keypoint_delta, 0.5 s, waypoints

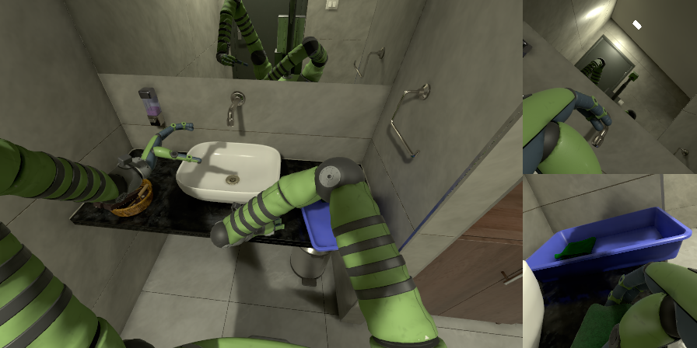R 13 727 521, 8 70 71, 99 0 -11, 69, tips 17 -2 145, 23 82 144, 6 81 144. L -210 392 569, 92 12 38, 34 29 -90, 118, tips 15 27 141, 23 -110 144, 6 -110 144. Camera 1546, 0 68 74, 100 0 0

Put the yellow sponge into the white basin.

R486502486515501497486500500t499505501i500496500m500497500 L500500500501500500501499500
